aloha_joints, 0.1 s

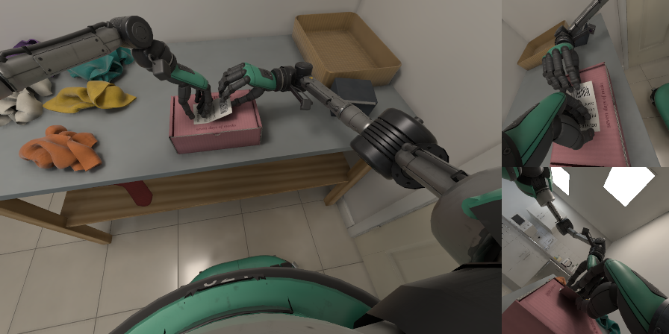R joints 58 19 -45 38 -39 88 73, 557 -50 900, -4 84 -54, -12 53 84, 20, tips 15 27 125, 21 63 126, 4 63 126, -13 63 122, -27 65 109. L joints 87 28 -89 74 99 -61 -26, 547 37 876, -15 12 -98, -33 93 17, 15, tips 15 -32 124, 21 -63 126, 4 -61 125, -13 -64 122, -27 -64 109. Torso joints 249. Base. Camera 120 -15 1286, 49 -12 -86, -20 -98 2
[1.513, 0.489, -1.553, 1.300, 1.732, -1.069, -0.458, 0.16, 0.015, -0.032, 0.124, 0.021, -0.063, 0.126, 0.004, -0.061, 0.125, -0.013, -0.064, 0.122, -0.027, -0.064, 0.109, 1.017, 0.336, -0.793, 0.664, -0.681, 1.536, 1.267, 0.21, 0.015, 0.027, 0.125, 0.021, 0.063, 0.126, 0.004, 0.063, 0.126, -0.013, 0.063, 0.122, -0.027, 0.065, 0.109, 0.249, 0.000, 0.000, 0.000]

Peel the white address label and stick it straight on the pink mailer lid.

[1.503, 0.481, -1.557, 1.283, 1.736, -1.072, -0.469, 0.23, 0.015, -0.031, 0.124, 0.021, -0.064, 0.127, 0.003, -0.076, 0.130, -0.013, -0.063, 0.122, -0.028, -0.064, 0.109, 1.025, 0.335, -0.792, 0.645, -0.681, 1.550, 1.263, 0.20, 0.013, 0.028, 0.125, 0.021, 0.063, 0.126, 0.004, 0.063, 0.126, -0.013, 0.063, 0.122, -0.027, 0.065, 0.109, 0.249, 0.000, 0.000, 0.000]
